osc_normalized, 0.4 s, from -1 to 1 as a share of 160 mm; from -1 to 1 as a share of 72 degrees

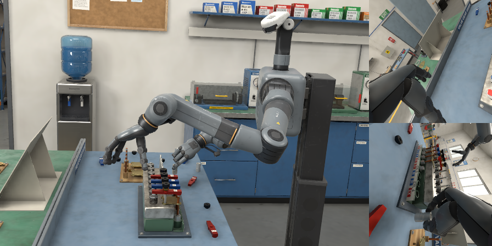R 461 17 97, 68 -3 -73, 25 95 20, 8, tips 16 28 123, 25 60 125, 6 44 66, -13 41 59. L 541 540 269, 5 16 -99, -96 26 -1, 96, tips 17 13 122, 29 -106 123, 6 -107 125, -18 -107 121. Base. Camera 222 1826 719, 11 -97 -23, -99 -13 5

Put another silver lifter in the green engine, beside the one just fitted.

[-0.108, 0.565, 0.106, -0.001, 0.000, 0.209, 1.00, 0.000, 0.000, 0.000, 0.000, 0.000, 0.000, 0.000, 0.003, -0.016, 0.000, 0.004, -0.007, 0.000, 0.000, 0.000, 0.000, 0.000, 0.000, -1.00, 0.000, 0.000, 0.000, 0.000, 0.000, 0.000, 0.000, 0.000, 0.000, 0.000, 0.000, 0.000, 0.000, 0.000, 0.000]
